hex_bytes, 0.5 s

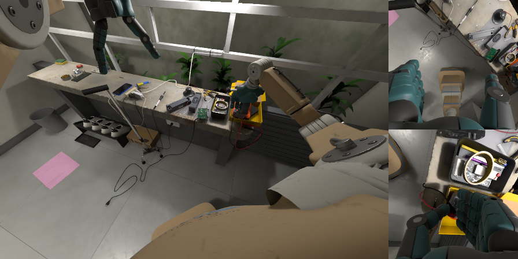R 274 522 587, 0 98 18, 3 -18 98, 16, tips 0 -23 180, 43 19 183, 14 19 183, -14 19 183, -43 19 183. L -239 200 506, 0 100 1, 91 0 42, 156, tips 0 97 180, 43 -93 183, 14 -93 183, -14 -93 183, -43 -93 183. Camera 635, 0 78 63, 100 0 0

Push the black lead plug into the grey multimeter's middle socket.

7F87E9888800800800E5B800800800800800800800800800800800800800800800800800800800800800000800800800800800800800800800800800800800800800
